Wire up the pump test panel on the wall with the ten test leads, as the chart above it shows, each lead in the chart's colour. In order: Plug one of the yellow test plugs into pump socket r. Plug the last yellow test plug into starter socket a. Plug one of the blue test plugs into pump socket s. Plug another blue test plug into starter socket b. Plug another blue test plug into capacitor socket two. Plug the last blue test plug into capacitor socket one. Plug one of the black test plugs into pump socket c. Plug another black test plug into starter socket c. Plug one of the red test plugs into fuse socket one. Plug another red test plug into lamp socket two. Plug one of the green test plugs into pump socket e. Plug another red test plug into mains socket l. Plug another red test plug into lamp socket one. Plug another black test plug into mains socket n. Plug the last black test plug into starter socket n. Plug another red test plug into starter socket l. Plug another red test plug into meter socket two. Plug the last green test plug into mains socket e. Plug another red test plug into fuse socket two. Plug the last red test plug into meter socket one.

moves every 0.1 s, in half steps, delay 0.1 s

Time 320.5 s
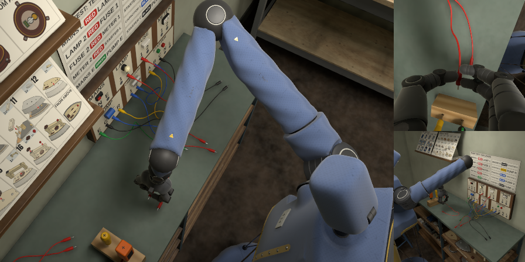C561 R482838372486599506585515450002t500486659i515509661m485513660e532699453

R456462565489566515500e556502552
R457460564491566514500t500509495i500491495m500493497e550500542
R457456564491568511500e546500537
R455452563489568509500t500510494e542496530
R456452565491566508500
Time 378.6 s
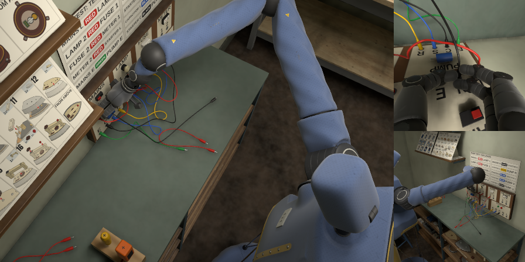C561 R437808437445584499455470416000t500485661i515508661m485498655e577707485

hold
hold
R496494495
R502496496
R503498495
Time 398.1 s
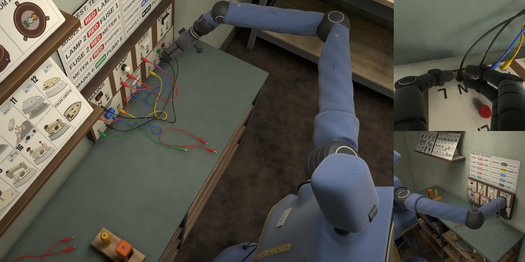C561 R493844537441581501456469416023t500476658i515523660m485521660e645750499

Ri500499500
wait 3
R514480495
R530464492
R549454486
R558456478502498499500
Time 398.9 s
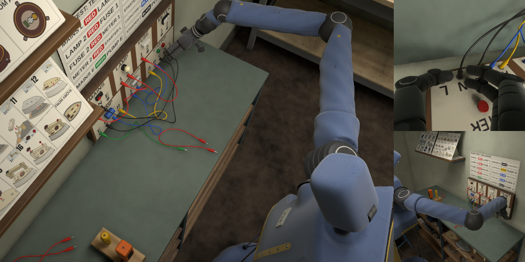C561 R497839536441581501456469416022t500477659i515522660m485521660e652751498

R566462463507486496500
R566470448515472493500
R551486437523456490500
R530500431531444487500
R521508426534434484500
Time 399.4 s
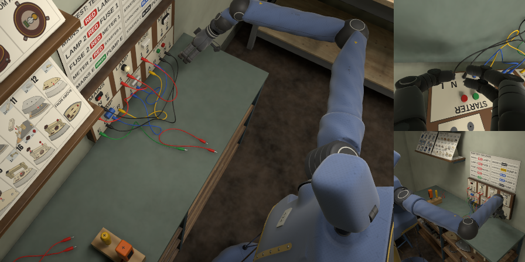C561 R513833525445583499476483404022t500477659i515522660m485521660e664754495

R519508425531430484500
R521506426531432484500
R521506423532432485500e483488504
R521506421531432487500e484488503
R520504422528434489500e487490503
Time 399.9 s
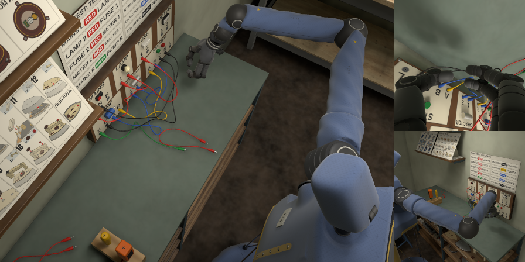C561 R519835506458591496536512407022t500477659i515522660m485521660e662752496

R521504423525434489500e487494503
R521500423525432489500e483492504
R521500421524434487500e478488506
R521498421522436489500
R521496421521434487500
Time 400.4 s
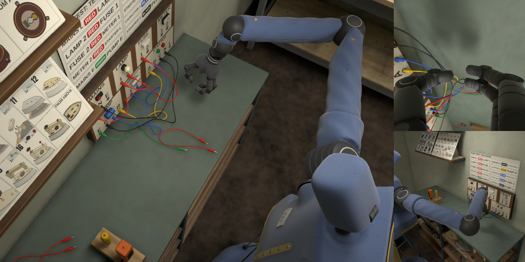C561 R524837486470595496583524449022t500477659i515522660m485521660e657750497

R523498419519432489500
R523498419516430488500
R523496419515430490500
R523496419512430489500e466482506
R523500419509428489500e463476506
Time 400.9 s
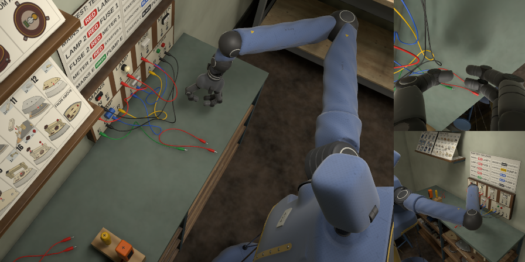C561 R531837466481598497597519512022t500477659i515522660m485521660e648745498

R521506418511428488500
R521514421511430488500
R519524425508434488500
R517536435506442489500
R515548444505450490500e442494503
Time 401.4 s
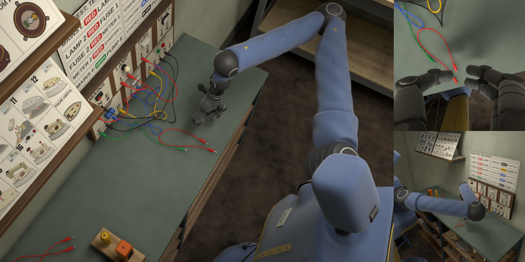C561 R536841446493600498572506569022t500477659i515522660m485521660e632740500

R513552454503460492500e445496500
R509548468502472493500
R505542482502484496500
R504534489
R500520494
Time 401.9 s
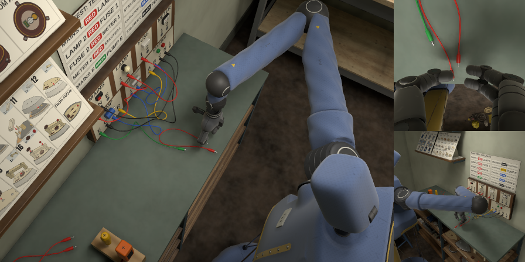C561 R539854437500600500550500587022t500477659i515522660m485521660e620740500

R502508499
R502500499
hold
hold
hold
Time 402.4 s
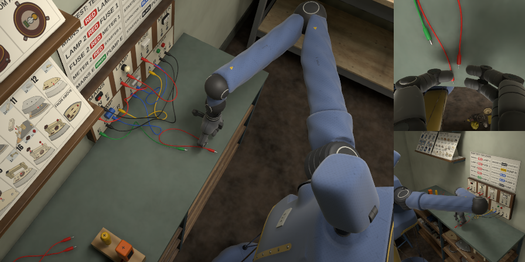C561 R539857437500600499550500587022t500477659i515522660m485521660e620741501

R493508501
R487520506
R482526507
R482526507501498502500
R487526506
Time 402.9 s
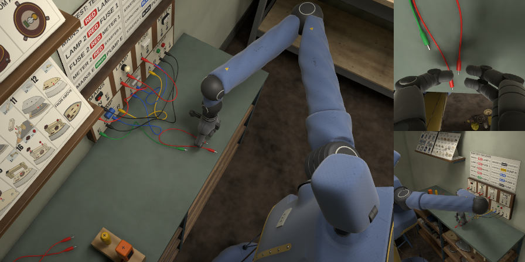C561 R535862439500600500549500587022t500477659i515522660m485521660e617742501

R488526505
R491522505e490504498
R497520503e496506498
R501518502
R505516503500500500500
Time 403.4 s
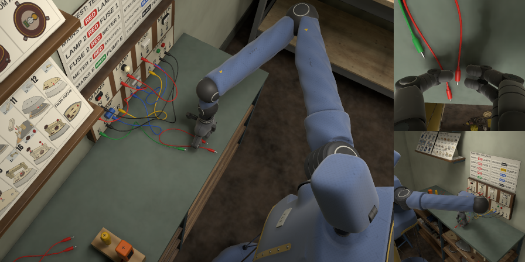C561 R534869441500600500549500587022t500477659i515522660m485521660e614744501

R504512505
R503510503
R503508500
R503506500
hold
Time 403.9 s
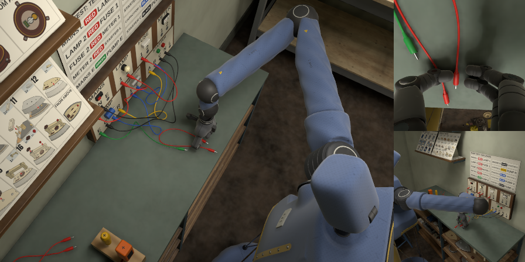C561 R534871442500600500549500587022t500477658i515521659m485520659e615745501

hold
Rm500502501
hold
Ri500501502m500503502
Rt500500501
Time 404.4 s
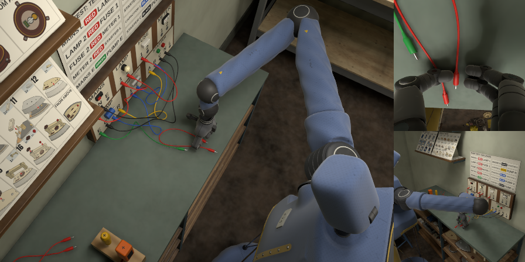C561 R534871442500600500549500587021t500477658i515521659m485520659e615746501

hold
Ri500502502
hold
R502500499t500501502m500504503
R500498500
R499502498i500502502
R500506497t500500501i500502502
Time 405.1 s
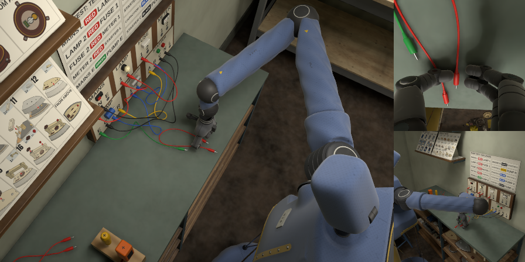C561 R534871442500600500549500587021t500478659i515521660m485522660e615745501

R502508499m500503502
R502508499
Rt500499500
hold
Rt500504500i500496501m500497501
Ri500495500m500496500
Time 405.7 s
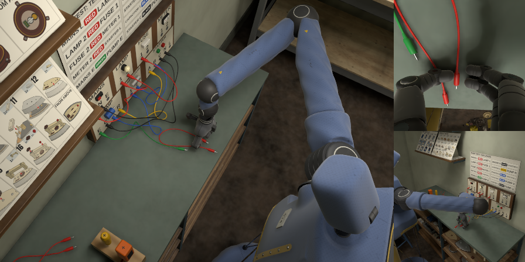C561 R534871442500600500549500587022t500478659i515521660m485522660e614745501

Ri500495500m500495500
Rt500503500i500495500m500495500
Ri500496500
Rt500502501i500496501m500496501
Rt500503501i500496501m500496501
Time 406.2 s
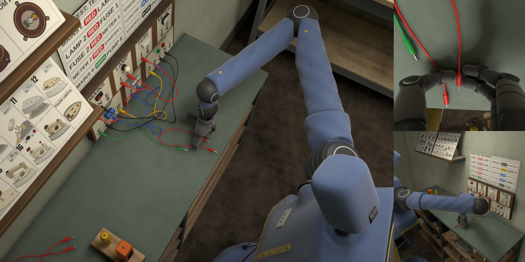C561 R534871442500600500549500587010t500483658i515515659m485516659e615746501

Ri500496501
Rt500499501i500496501m500501501
Rt500498500i500495500
Rt500501500i500499500m500499500
Rt500503499i500499499m500498500
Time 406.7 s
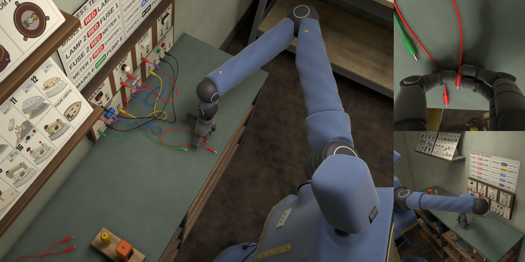C561 R534871442500600500549500587006t500483658i515510659m485513659e615746501

R502504496
R502498496
R502490496
R502482496
R502474496t500503499
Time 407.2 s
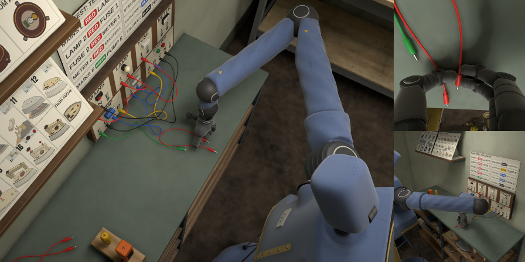C561 R534870442500600500549500587005t500484658i515511659m485513660e615745501

R502468496
R500466497
R500476497m500497499
Re503490500
hold
